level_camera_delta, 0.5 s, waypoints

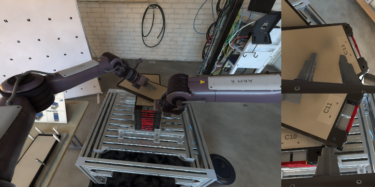R 117 462 406, 5 79 62, 100 0 -8, 0. L 64 436 529, 75 65 10, 47 -42 -78, 40. Base. Camera 721, 0 67 74, 100 0 0

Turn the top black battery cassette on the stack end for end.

R564501565500500499501 L496511498497498502501 B500500500
